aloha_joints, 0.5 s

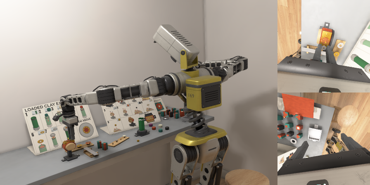R joints 128 79 -124 124 -83 89 -80, 340 -330 195, 0 0 -100, -84 -54 0, 110. L joints 73 94 -82 73 94 -81 -105, 306 643 121, 0 0 -100, 99 11 0, 16. Torso joints 465. Base. Camera -1178 1025 645, 85 -48 -20, -50 -86 -8
[1.270, 1.649, -1.437, 1.281, 1.640, -1.416, -1.827, 0.15, 2.236, 1.377, -2.165, 2.162, -1.440, 1.552, -1.394, 1.00, 0.465, 0.000, 0.000, 0.000]

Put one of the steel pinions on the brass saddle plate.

[1.261, 1.646, -1.446, 1.279, 1.645, -1.399, -1.828, 0.00, 2.236, 1.377, -2.165, 2.162, -1.440, 1.552, -1.394, 1.00, 0.465, 0.000, 0.000, 0.000]
